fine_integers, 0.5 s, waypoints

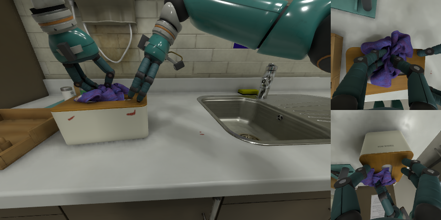R 524 28 990, -8 49 -87, -100 -6 6, 70, tips 0 -44 146, 12 43 147, -12 43 147. L 552 132 993, 40 -17 -90, 0 -98 18, 3, tips 0 14 145, 12 -5 147, -12 -8 146. Base. Head -7 24. Camera 198 -12 1072, 91 -11 -41, -12 -99 0
52425,2796,99008,-19958,19197,5940,6967,0,-4390,14595,1151,4302,14674,-1151,4273,14680,55173,13250,99328,29001,628,6022,330,0,1395,14513,1152,-500,14672,-1152,-790,14642,0,0,0,-1215,4188

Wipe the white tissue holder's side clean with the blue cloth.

52448,2819,97752,-20015,19277,5936,7073,0,-4522,14561,1151,4194,14759,-1152,4308,14681,55169,20006,98813,28992,670,5960,0,0,-1988,12420,1152,2204,13059,-1151,1935,13055,0,2,0,-1218,4185
